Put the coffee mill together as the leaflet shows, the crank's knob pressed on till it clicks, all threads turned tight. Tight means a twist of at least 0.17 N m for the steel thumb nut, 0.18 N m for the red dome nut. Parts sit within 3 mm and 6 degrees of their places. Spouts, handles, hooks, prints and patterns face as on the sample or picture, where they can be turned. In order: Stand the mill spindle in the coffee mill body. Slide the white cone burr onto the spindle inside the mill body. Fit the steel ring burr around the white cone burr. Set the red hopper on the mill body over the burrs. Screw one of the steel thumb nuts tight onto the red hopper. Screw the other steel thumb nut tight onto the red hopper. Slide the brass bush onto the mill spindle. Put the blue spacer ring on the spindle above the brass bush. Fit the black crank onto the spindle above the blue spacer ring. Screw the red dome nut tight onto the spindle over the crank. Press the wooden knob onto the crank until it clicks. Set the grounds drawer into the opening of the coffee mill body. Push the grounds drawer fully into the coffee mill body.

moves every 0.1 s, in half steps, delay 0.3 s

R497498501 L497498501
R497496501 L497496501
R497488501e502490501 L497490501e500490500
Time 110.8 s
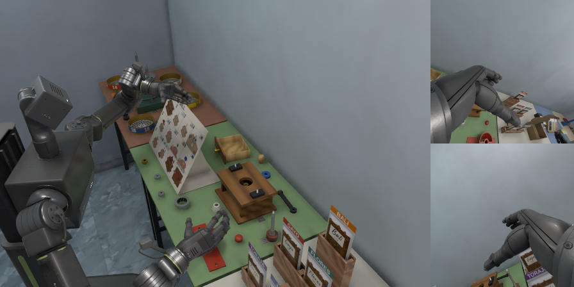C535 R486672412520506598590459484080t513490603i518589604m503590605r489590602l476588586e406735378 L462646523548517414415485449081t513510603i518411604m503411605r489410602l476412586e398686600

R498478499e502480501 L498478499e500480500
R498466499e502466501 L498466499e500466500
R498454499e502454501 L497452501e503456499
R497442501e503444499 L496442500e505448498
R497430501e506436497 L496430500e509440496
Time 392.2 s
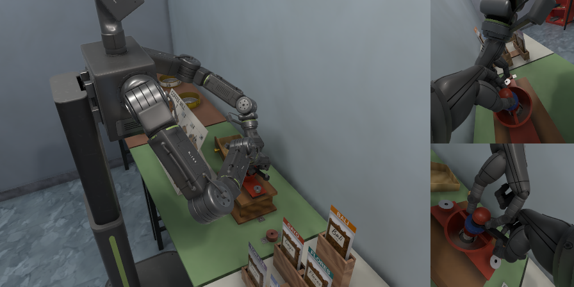C535 R529721514495599509577498564005t515525591i515549592m506537553r491536547l482535543e489671423 L521714524472594481446501584023t519479605i519443605m504444604r491464547l482465543e465650593

Lt495505500i501495500m501489501r500501505l500501503
Lm502490501r500501504l501502505
Lm502492501
Lt498499501r500500502l500500502
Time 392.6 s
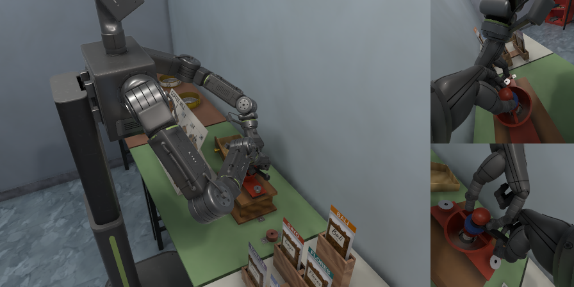C535 R529721514495599509577498564005t515525591i515549592m506537553r491536547l482535543e489671423 L521714524472594481446501584034t517485604i519438605m504439604r491465548l481465544e465650593

Lt499499500r500500502l500500501
Ll500500501
Lm501498500r500500502l501501502
Lm501499500r500500502
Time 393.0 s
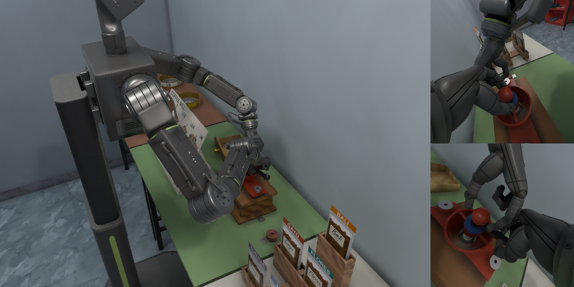C535 R529721514495599510577498564005t515525591i515549592m506537553r491536547l482535543e489671423 L521714524472594481446500584041t513486605i520436605m506431606r491466553l482467548e465650593

hold
Rt500505498i501495498 Lm500500499
Rt500502499i500498499
Rt500499500i500501500 Lm500500499
Rt500498500
Rt500498500i500502500 Lm500500501
Rt500497500i500502500
Rt499495500i499508499m500500501r500499501l500499501
Rt499495500i499509499m500499505r500499504
Rt499497500m500499506r500499503l500498504
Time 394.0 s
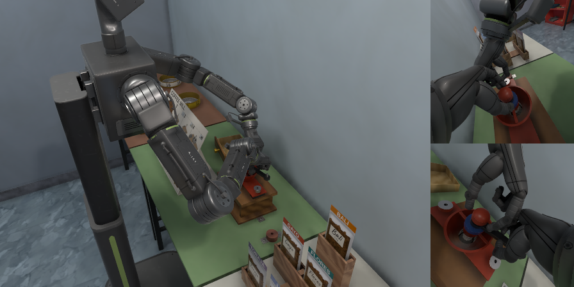C535 R529721514495599510577498564008t515523591i515551592m506537553r491536547l482535543e489671423 L521714524472594481446500584039t513486604i520436605m506433605r492466555l482467550e465650593

Rm500499506r500499506
Rt500501500m500500505
Rr500499504l501500504
Rr500500502 Lm500498499
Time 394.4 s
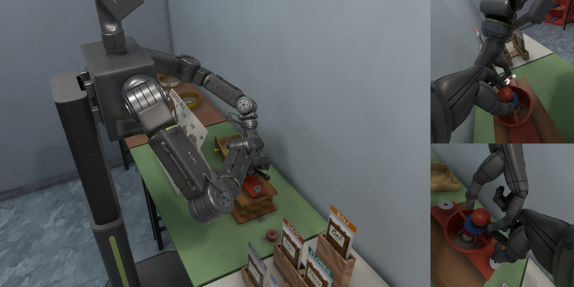C535 R529721514495599509577498564017t514518591i514559591m506536557r491535550l481534544e489671423 L521714524472594481446501584038t513486604i520436605m506434606r492466555l482467550e465650593

hold
hold
R498486501 L502480501m500498500
R498468499 L504462507
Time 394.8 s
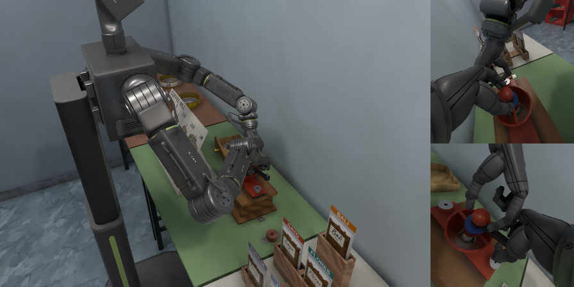C535 R529721514495599509577498564016t514519591i514560591m506536562r491534555l482533549e489671423 L521714524472594481446501584038t513486604i520436605m505434606r492466555l482467550e465650593

R499446496i500499501 L506448529e502468523
R500434494 L506448558e491468537
R499434498i500499500 L499470589e478480548
R495446503e522482496 L488500613m500502500e462496553
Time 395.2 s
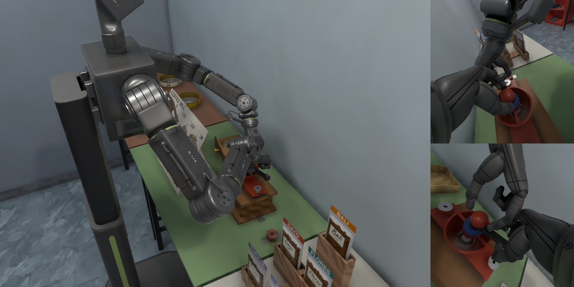C535 R529718514495599509577498564016t514519591i514560591m506536562r491534555l482533550e489670423 L521711525472594481446500584038t513486604i520436605m505434605r492466555l482467550e465649594

R494464505 L476528624m500503500e454512551
Ri500501500 L469546628e447520547
L462552624e446522543
L458552617e448522537
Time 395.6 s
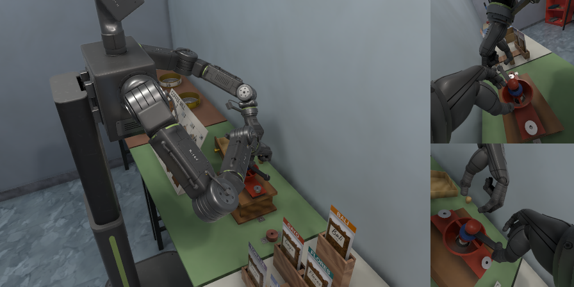C535 R529709513496599509577498564015t514519591i514559592m506536562r491534555l482533550e492667421 L521707538472594481446501584039t513486604i520436605m505433605r492466555l482467550e462645601

L461544599e458516529
L470532575
L480518546
L489508524
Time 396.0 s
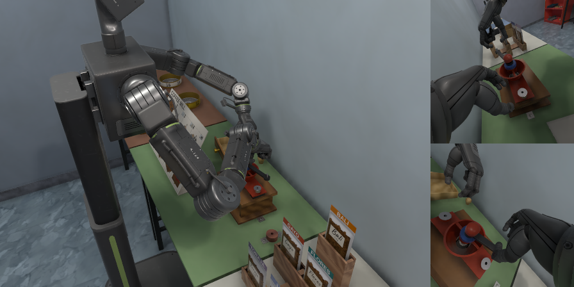C535 R529707513495600509577498564016t514519591i514560592m506536562r491534555l482533550e493666421 L515716559472594481446501584038t513486604i520436605m505435605r492466555l482467550e452649610

hold
hold
hold
B500501500
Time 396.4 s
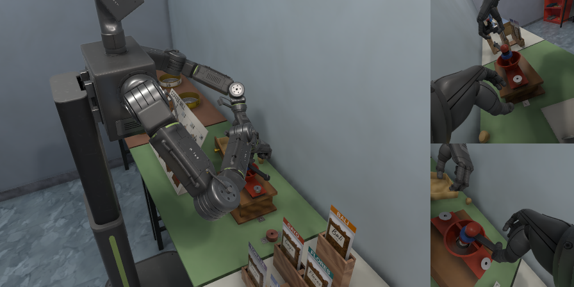C535 R529707513495600509577498564016t514519591i514560592m506536562r491534555l482533550e493666421 L513719564472594481446501584038t513486604i520436605m505435605r492466555l482467550e449650611

B500508500
B500522500
B500537499
R492496512 B500548499
B500555499
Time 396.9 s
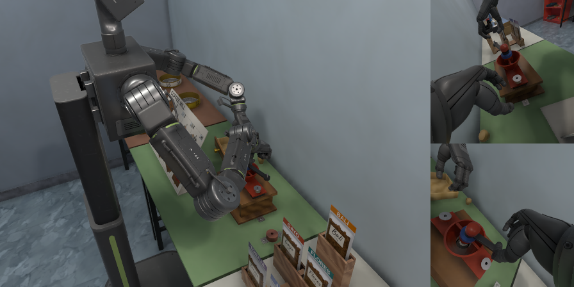C535 R529708514495599509577498564016t514519591i514560592m506536562r491534555l482533550e492666422 L513719565472594482446500584038t513486604i520436605m505435605r492466555l482467550e448650612

B500556499
B500551499
B500542499
B500528500
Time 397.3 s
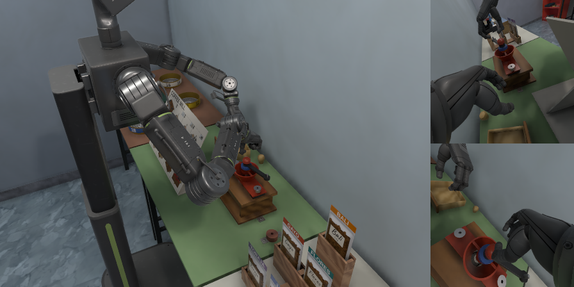C535 R521707531496600509577498564016t514519591i514560592m506536562r491534555l482533550e485666440 L505719583472594481446501584038t513486604i520436605m505435605r492466555l482467550e441650629

B500513500
hold
hold
hold
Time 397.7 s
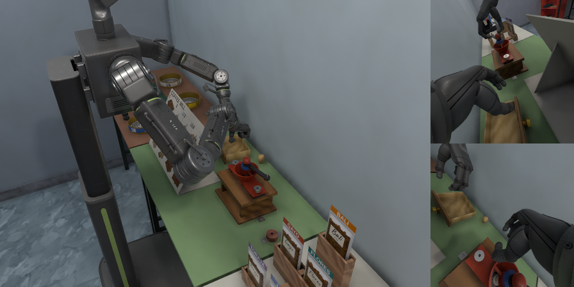C535 R513707548496600508577498564016t514519591i514560592m506536562r491534555l482533550e477666455 L497719599472594481447501585038t513486604i520436605m505435605r492466555l482467550e434650645

hold
hold
hold
hold
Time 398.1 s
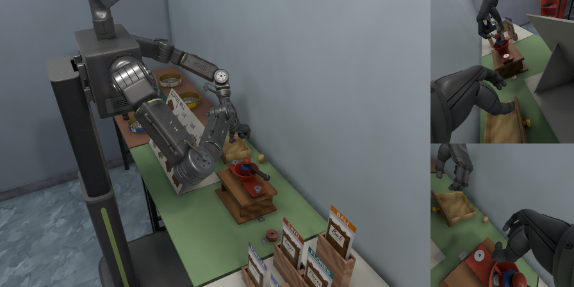C535 R514708547495599509577498563016t514519591i514560592m506536562r491534555l482533550e477666456 L498719598472594482447500585038t513486604i520436605m505435605r492466555l482467550e434650646

hold
R499500498
R498508499e501510502 L498508499e502510499
R498524501e501526502 L498524501e502526499
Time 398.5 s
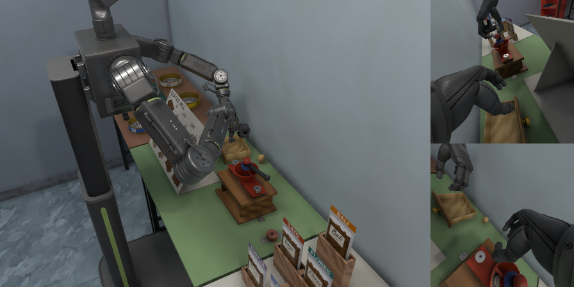C535 R513707548496600509577498564016t514519591i514560592m506536562r491534555l482533550e477666456 L497719599472594481447501585038t513486604i520436605m505435605r492466555l482467550e433650646

R498540501e501542502 L498540501e502542499
R498548499e501550502 L498548499e502552499
R498542499e501546502 L498544499e502546499
R498528499 Le502532499
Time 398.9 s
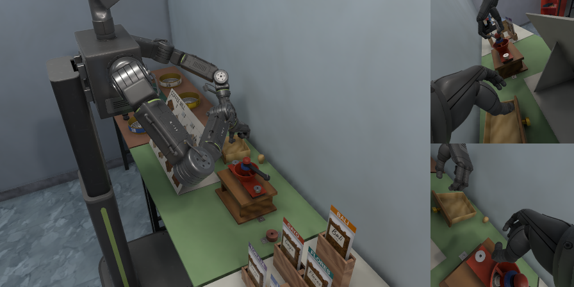C535 R513709548495600509577498564016t514519591i514560592m506536562r491534555l482533550e477667456 L498720599472594482447501585038t513486604i520436605m505435605r492466555l482467550e434651646

hold
hold
hold
hold
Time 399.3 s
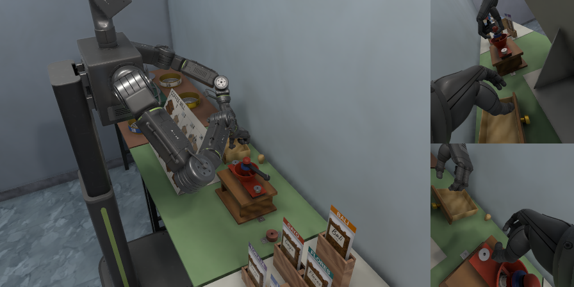C535 R513716548495600509577498564016t514519591i514560592m506536562r491534555l482533550e477674456 L498727599472594482447501585038t513486604i520436605m505435605r492466555l482467550e434658646

Rt500499501i500501502m499500501
Rt500495506i500507508m499501510
Rt500485513i501518513m499510528
Rt502475512i503523511m499535540
Rt500476506i506520504m501547533
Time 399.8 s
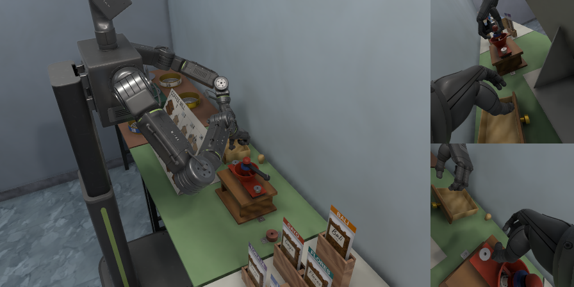C535 R513716548495600509577498564017t514519591i514561593m505536562r491534555l482533550e477675456 L498727599472594482447501585038t513486604i520436605m505435605r492466555l482467550e434658646

Rt498484500i504508500m501543516
Ri503504499m501525502
Rm500511499
hold
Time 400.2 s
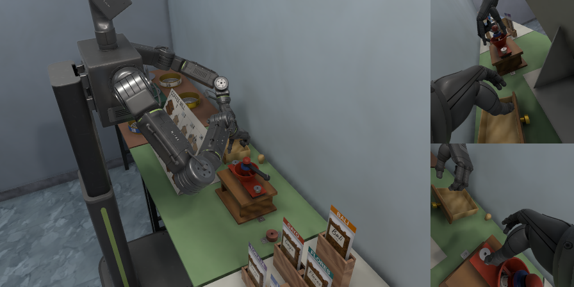C535 R513716548495600509577498564073t515494604i518586605m505573605r491534555l482533550e477675456 L498727599472594482447501585038t513486604i520436605m505435605r492466555l482467550e434658646

hold
hold
R507512512502504501500t500510501i500494501m500494500
R521526527505508504500t500516501i500489501m500489500
R540550551509516505500t500515501i500487501m500488500
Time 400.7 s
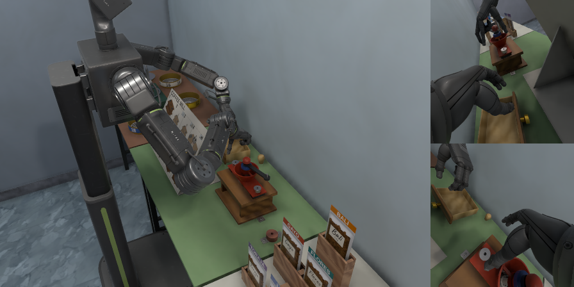C535 R513716548495600509577498564080t512490603i520589604m505590605r491534555l482533550e477675456 L498727599472594482447501585038t513486604i520436605m505435605r492466555l482467550e434658646

R556568568512522508500t500512500i500489500m500488500
R566582581514526508500t500506500i500490500m500489500
R572588589516530509500t500506500i501500500m500498500
R574590592516530509500t501510500i500498500m500497500r500500498l500500499
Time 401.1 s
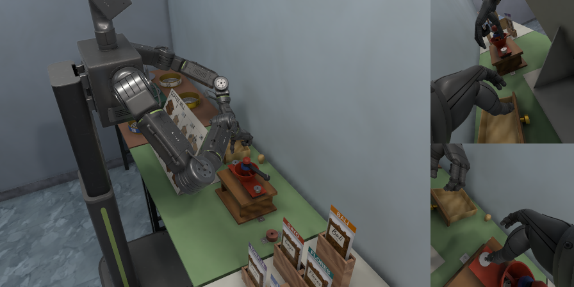C535 R516720551494599511579498561063t512503604i520578606m505580605r491534555l482533550e477678460 L498727599472594482447501585038t513486604i520436605m505435605r492466555l482467550e434658646

R573592594516530509500t501500500i500501500m501500500r501500500l500500501
R574590592518530509500t500503500i500497500m500496500l500499500
R570588589516530509500t500496500i500497500m500497500r500500501l500500501
R558574575515526506500
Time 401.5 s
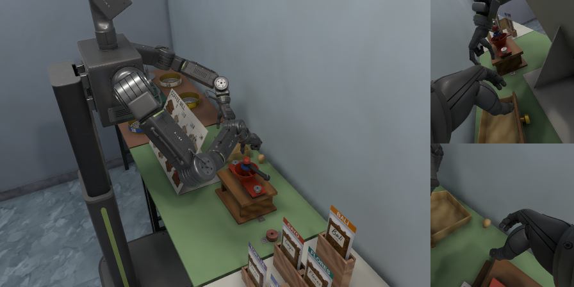C535 R527733564491598520587498548048t513512604i520573606m505573605r491534555l482533550e477686476 L498727599472594482447501585038t513486604i520436605m505435605r492466555l482467550e433658646

R542556558511520505500
R524534534
R512516518
hold
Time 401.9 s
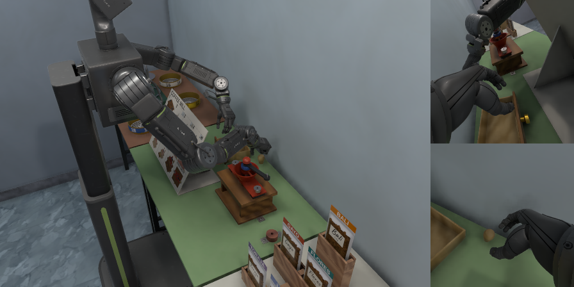C535 R538746579489595529594500535045t513511605i520569606m505569605r492534555l482533550e478688497 L498727599472594482447501585038t513486604i520436605m505435605r492466555l482467550e433658646

hold
hold
hold
Rm500502500
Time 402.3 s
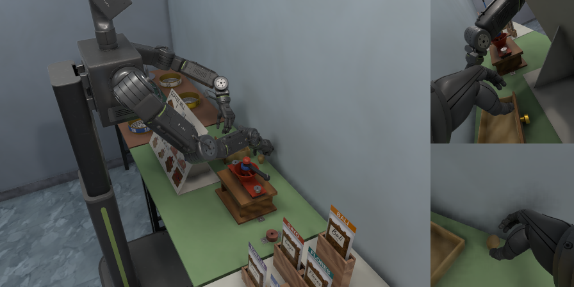C535 R541751583490594533595500530045t513510605i520569606m505568605r492534555l482533550e478687505 L497727599472594482447501585038t513486604i520436605m505435605r492466555l482467550e433658646

Rm501503500
hold
Rm501504500
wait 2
R501512504
R500524506m500504499
R500534508
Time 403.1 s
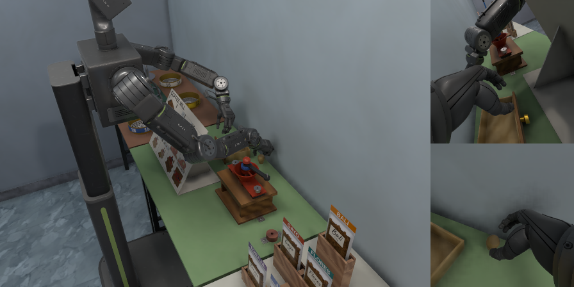C535 R541751583490594533596500529045t513510605i520569606m506568605r492534555l482533550e478687506 L497727599472594482447501585038t513486604i520436605m505435605r492466555l482467550e433658646

R502538509t500503500i500497500m500499500
R502530507t500505500i500495500m500496501
Rm500496501
Rt500505500i500495500m500495500
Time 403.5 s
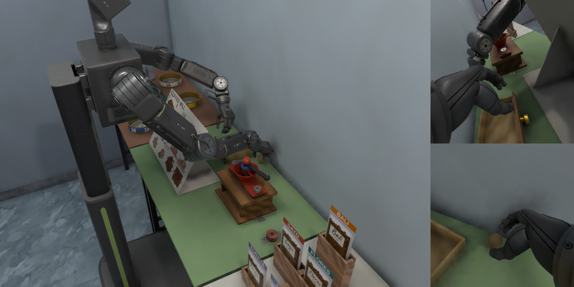C535 R541754584491594533596499529045t513510605i520569606m505567605r492534555l482533550e478687508 L497727599472594482447501585038t513486604i520436605m505435605r492466555l482467550e434658646

Rt500504500i500494500m500494500
R499496498499500502500t500504500i500494500m500494500
Rt500504500i500494500m500494500
Rt499500500i500493500m500500499
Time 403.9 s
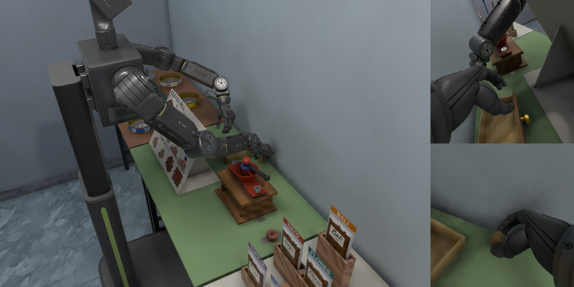C535 R542758585490594533596500529033t513516605i520563606m505560606r492534555l482533550e478686511 L498727599472594481447501585038t513486604i520436605m505435605r492466555l482467550e434659646

Ri500493500
Rt500506499i500497499m500496499
R496498499t502515497i499496498m500492498r500500498l500500498
Rt502518496i499495498m500491498l501500498
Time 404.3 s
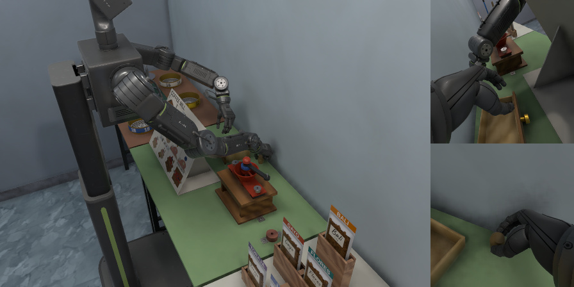C535 R542758585490594532596500529028t513515605i520556606m505557606r492534555l482533550e478686512 L498727599472594482447501585038t513486604i520436605m505435605r492466555l482467550e433658646

Rt502516497i499494498m499493498r500500497
Ri499493498m499492497l501501498
Rt501516497r500500498l501500498
Rr500500498
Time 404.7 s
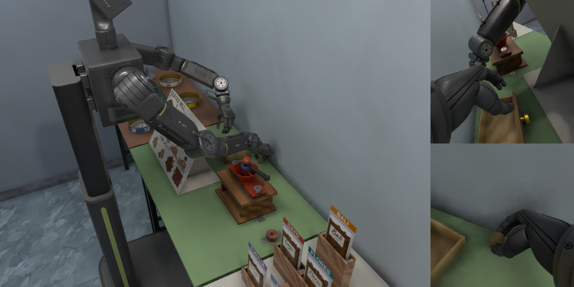C535 R542758585490594532596501529026t513517604i520556606m506556606r492534554l482533549e478686511 L498727599472594482447501585038t513486604i520436605m505435605r492466555l482467550e433658646

Rr500500498l500500498
Rt501517496i499492498m500492497r500500498l500500498
Rm500491497r500500498
R499496498t501518496r500500498l500500498
R499480498r500501498
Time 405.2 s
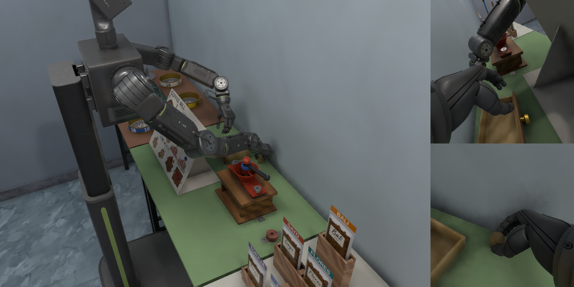C535 R542758585490594532596501529026t513517605i520556605m505555605r492534550l482533546e478686511 L498727599472594482447501585038t513486604i520436605m505435605r492466555l482467550e433658646

R498462493l500501499
R498444472500502500500t501519495l500501499e504506443
R497432445500506500500i499491497m500490496r500501499e503508416
R496422418500508500500t501520495l500501499
R496414397502510501500
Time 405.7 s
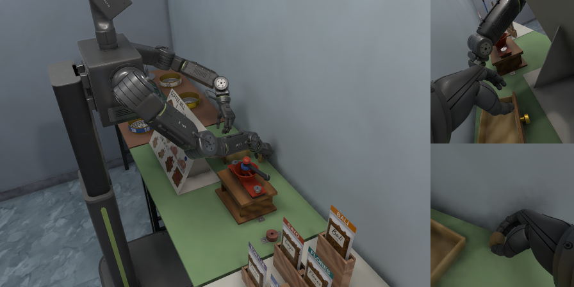C535 R542756585489594532596501529025t513517605i520556606m505555605r492534548l482534544e478687510 L498727599472594481447501585038t513486604i520436605m505435605r492466555l482467550e433658646

R495410386502512501500r499501499
R495408380500512500500
R495408378500512500500
R493408377500512500500
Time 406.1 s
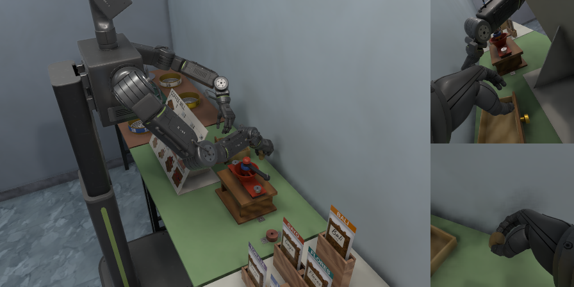C535 R542744575491594533597500526025t513518605i520556605m506555605r492535547l482535543e478688495 L498727599472594481447501585038t513486604i520436605m505435605r492466555l482467550e433658646

R493408377500512500500
R494408376499512502500
R494410376499512502500
R494410376499512502500e490432389
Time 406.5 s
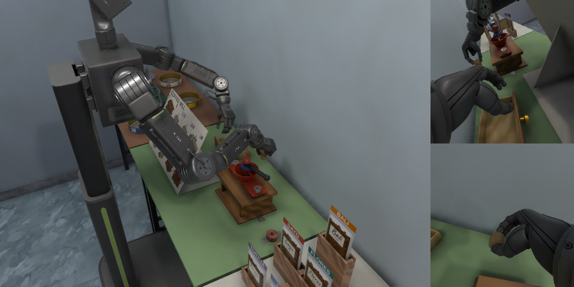C535 R541731556494594534598500519025t513518605i520556605m506555605r491536547l482535543e476686476 L498727599472594481447501585038t513486604i520436605m505435605r492466555l482467550e433658646

R492412375500514500500e488424390
R493416371500514500500
R490422368500518500500
R488430368500520500500
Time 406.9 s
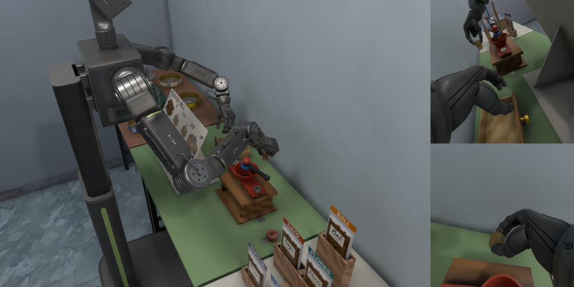C535 R541717537495594534599500512025t513518605i520556605m506555605r491536547l482535543e474679458 L498727599472594482447501585038t513486604i520436605m505435605r492466555l482467550e433658646

R483452379498524501500
R482476395498524501500
R486500425498520501500
R490516454500514500500
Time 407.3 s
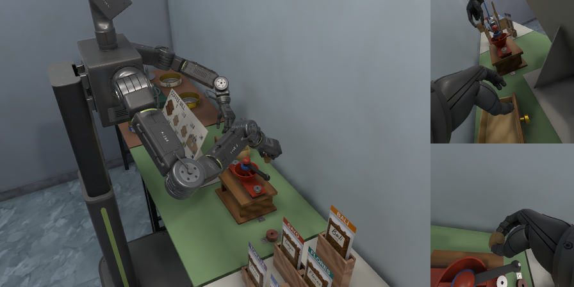C535 R540705517499594535600500503025t513518605i520556605m506555605r491536547l482535543e470665441 L498727599472594482447501585038t513486604i520436605m505435605r492466555l482467550e433658646

R494516477t502520495i498491498m499489496
hold
R497504497
hold
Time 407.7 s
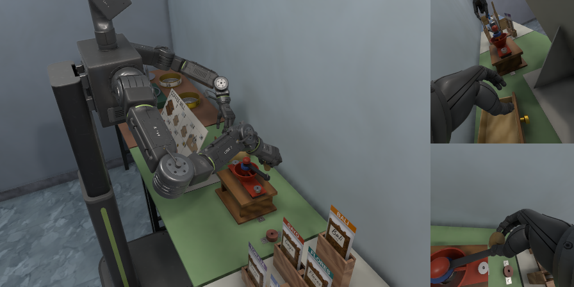C535 R538703503502594534600501492025t513518605i520556605m506555605r491536547l482535543e465654432 L498727599472594482447501585038t513486604i520436605m505435605r492466555l482467550e434658646

hold
hold
hold
R496500501490500497500
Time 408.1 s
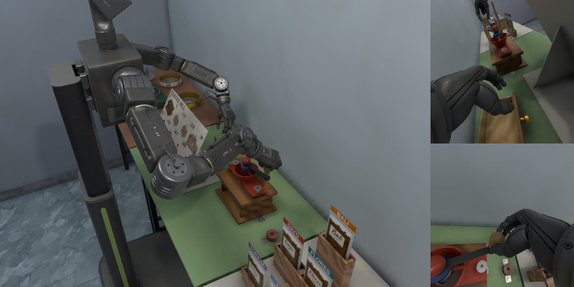C535 R538705502503594534600501490025t514518605i520556606m505555605r491536547l482535543e464655432 L498727599472594482447501585038t513486604i520436605m505435605r492466555l482467550e434658646

R495504503482500497500
R495510503
R495516503
R496520501
R496520501498500499500
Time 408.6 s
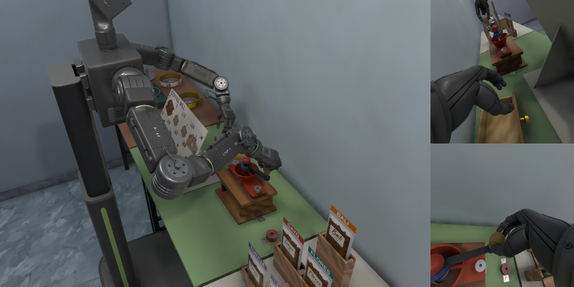C535 R538705502503596529600499490025t514518605i520556606m505555605r491536547l482535543e464656432 L498727599472594482447501585038t513486604i520436605m505435605r492466555l482467550e434658646

R498514499
hold
hold
Rt500520495m500489495
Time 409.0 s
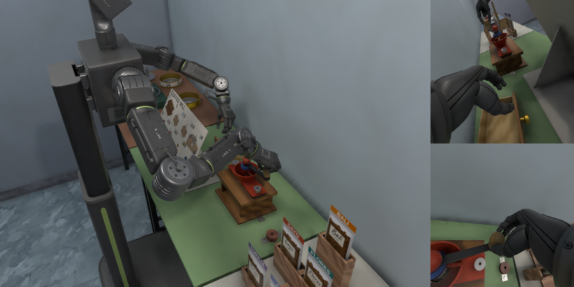C535 R537709502504596526600499490025t514518605i520556606m505555605r491536547l482535543e464658434 L498727599472594482447501585038t513486604i520436605m505435605r492466555l482467550e434658646

hold
R496498501
hold
hold
hold
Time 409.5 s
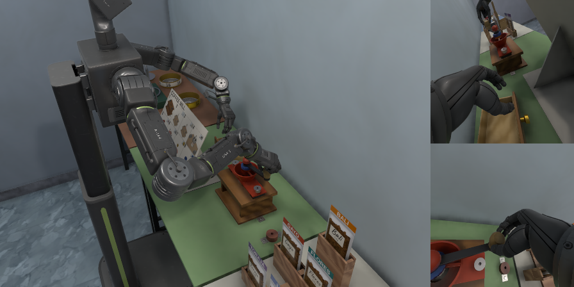C535 R538709502504596526600499490025t514517605i520556606m505555605r491536547l482535543e464659434 L498727599472594482447501585038t513486604i520436605m505435605r492466555l482467550e434658646

Rt501529490i498487496m500485493r500500501
Rt502536486i498483494m499482491
R498504501t502536485
R498508501t503536485
R498510499m501481490r500500499
